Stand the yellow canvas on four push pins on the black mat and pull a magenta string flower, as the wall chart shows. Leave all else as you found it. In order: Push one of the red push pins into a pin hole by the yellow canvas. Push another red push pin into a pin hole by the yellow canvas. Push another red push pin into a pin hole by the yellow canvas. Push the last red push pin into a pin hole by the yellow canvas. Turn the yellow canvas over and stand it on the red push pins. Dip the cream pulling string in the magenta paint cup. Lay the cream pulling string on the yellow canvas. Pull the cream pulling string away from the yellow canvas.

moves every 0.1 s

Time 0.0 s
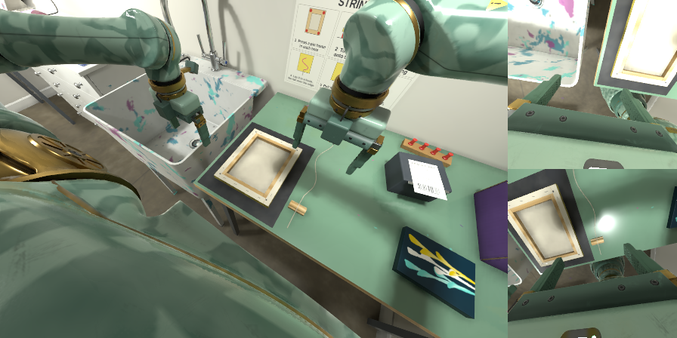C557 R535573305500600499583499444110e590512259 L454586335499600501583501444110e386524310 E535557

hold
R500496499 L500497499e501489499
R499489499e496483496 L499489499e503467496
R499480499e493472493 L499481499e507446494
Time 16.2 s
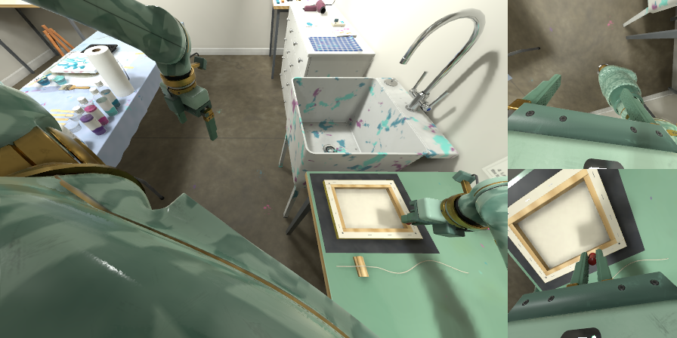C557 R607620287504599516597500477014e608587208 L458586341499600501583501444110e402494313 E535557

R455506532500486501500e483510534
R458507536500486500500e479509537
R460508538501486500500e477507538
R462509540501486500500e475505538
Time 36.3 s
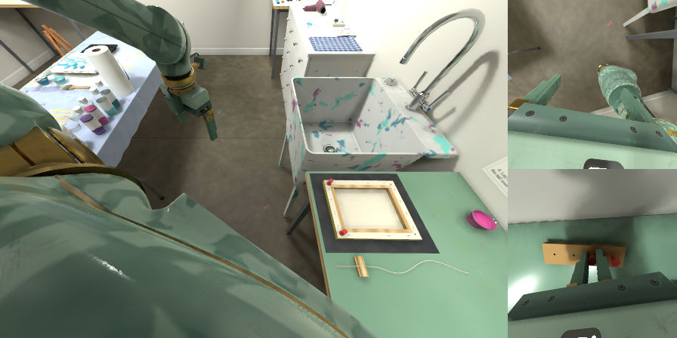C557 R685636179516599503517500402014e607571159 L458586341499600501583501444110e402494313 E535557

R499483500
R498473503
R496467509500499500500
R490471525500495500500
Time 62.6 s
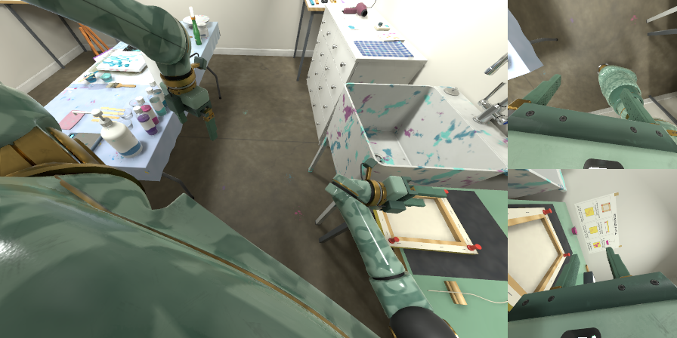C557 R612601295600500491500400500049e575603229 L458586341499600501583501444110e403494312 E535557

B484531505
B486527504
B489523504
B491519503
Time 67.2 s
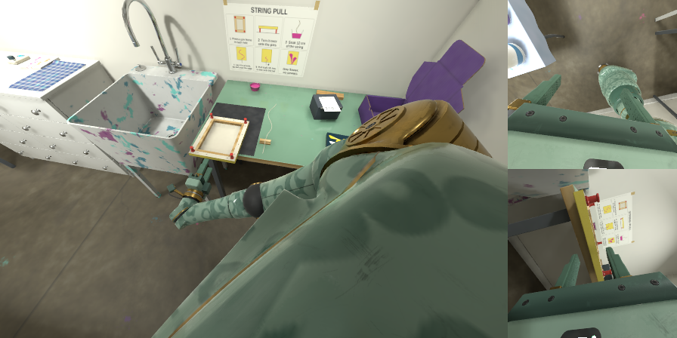C555 R452639352521500598500400500049e503603297 L387587203499600499565501576110e409495145 E451555

R504499522499500500491
R505499526
R505500523499500500495
R505499520
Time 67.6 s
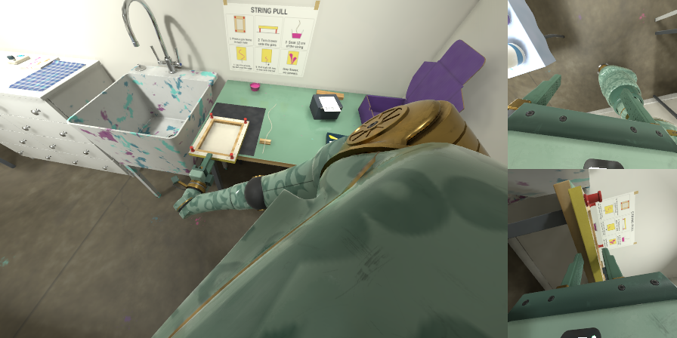C555 R453639361521501598500400501035e504602302 L387587203499600499565501576110e409495145 E451555

R505499517500500500514
R503500511
hold
hold
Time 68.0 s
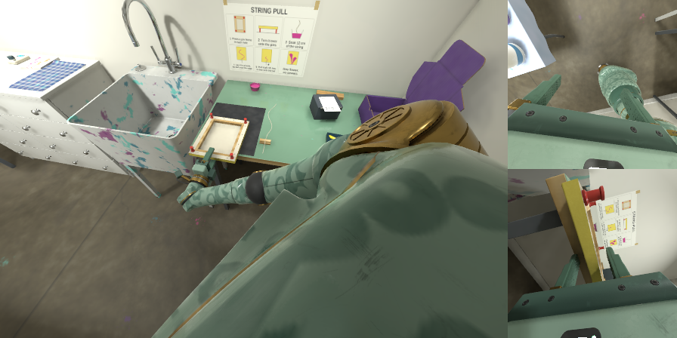C555 R454639366521501598500400501049e504601305 L387587203499600499565501576110e409495145 E451555

R500499499500500500460
R500499500500500500460
R500500500500500500462
hold
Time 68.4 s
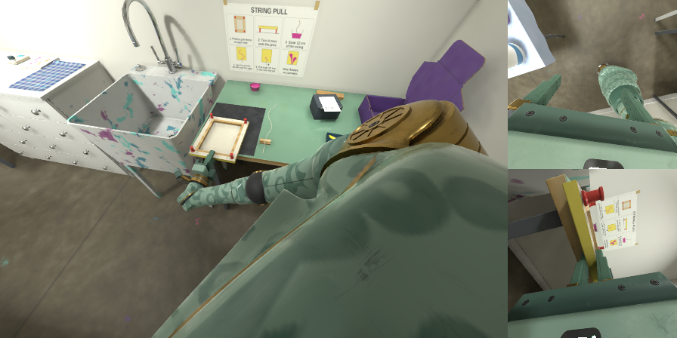C555 R454639366521501598500400501014e504601305 L387587203499600499565501576110e409495145 E451555

hold
hold
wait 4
R501498499
hold
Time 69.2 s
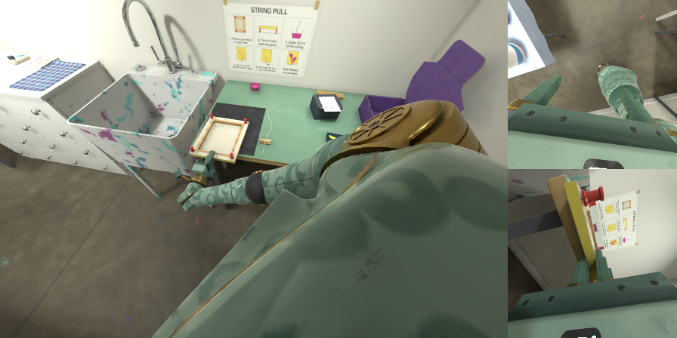C555 R454639366521501598500400501013e505601305 L387587203499600499565501576110e409495145 E451555

hold
hold
R500494500
R500486500
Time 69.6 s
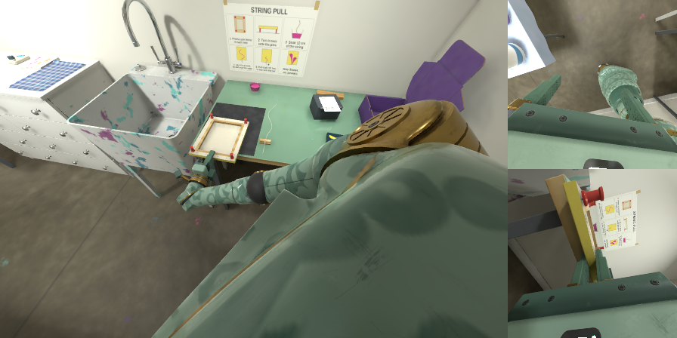C555 R454638366521501598500400501013e506601305 L387587203499600499565501576110e409495145 E451555

R502476503
R503467508501500499500
R504460516501500496500
R505456523500500492500e515491528
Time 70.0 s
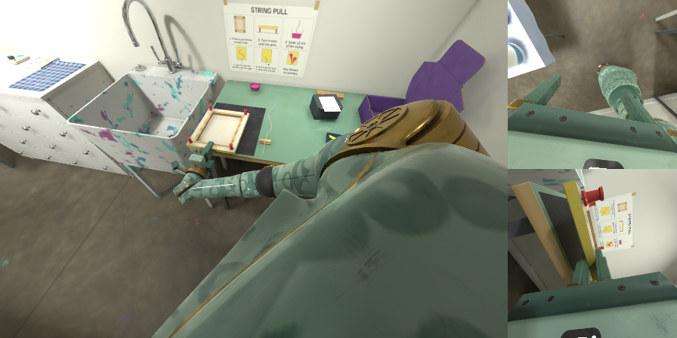C555 R455626370521502598498400503013e513602312 L387587203499600499565501576110e409495145 E451555

R506458528499500487500
R506463529498500484500
R506471526498500482500
R505479521497500481500
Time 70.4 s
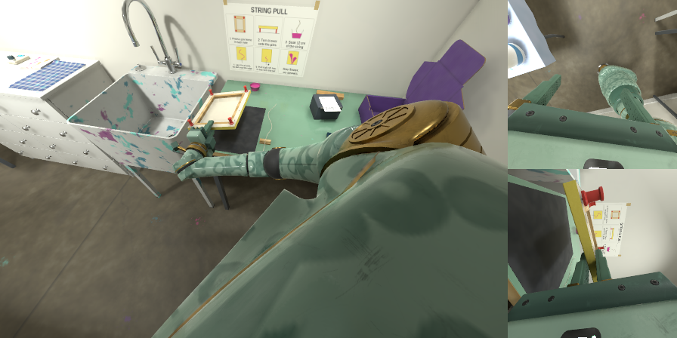C555 R457610381520502598475403507013e517596324 L387587203499600499565501576110e409495144 E451555

R503488512495500475500
R502495505494500468500
R500499500493500461500e499490510
R500499500491500456500
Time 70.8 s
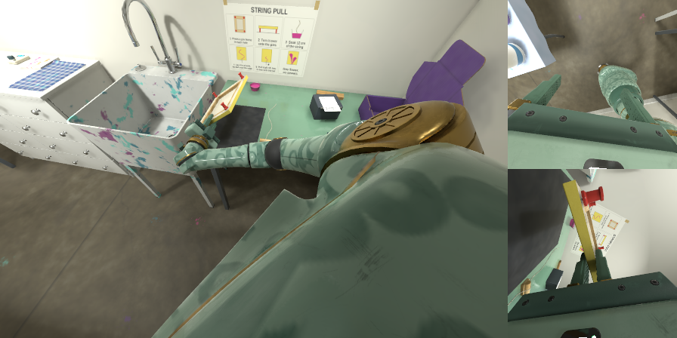C555 R458608385520502598441420514013e518592329 L387587203499600499565501576110e409495145 E451555

R500499500490499452500
R500499500489499448500
R501499500489500447500
R501498500489500447500e496487510
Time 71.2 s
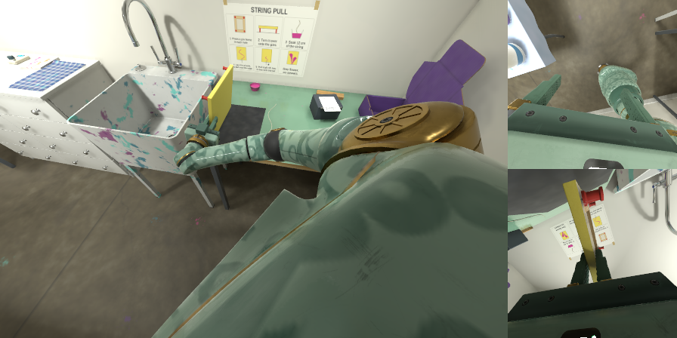C555 R458608385520502598402494520013e517587333 L387587203499600499565501576110e409495145 E451555

R500499499489500448500
R500499500489500449500
R500499500489500451500
R501498500490500454500
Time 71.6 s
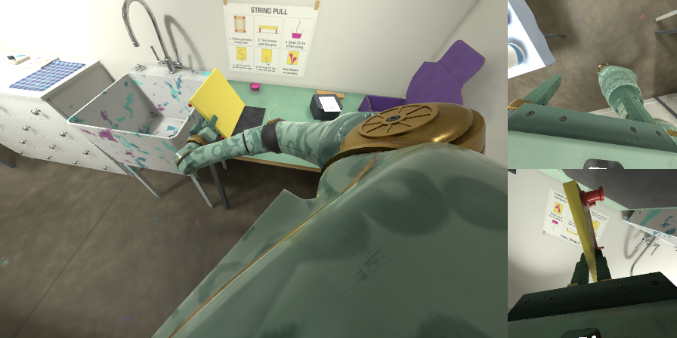C555 R458608385521502598427567514013e515582336 L387587203499600499565501576110e409495145 E451555

R500499499491499461500e496488507
R501501499493499468500
R504507499496500477500
R507515499498500485500
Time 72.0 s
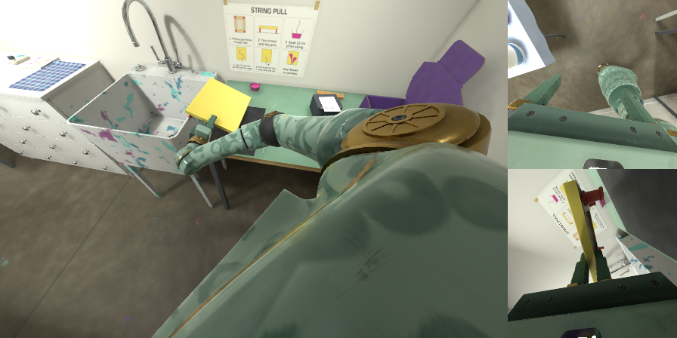C555 R459609385521502598468595505013e513579338 L387587203499600499565501576110e409495145 E451555

R509524498498499487500
R511530497498498485500
R511531497498498484500
R510528498498499486500
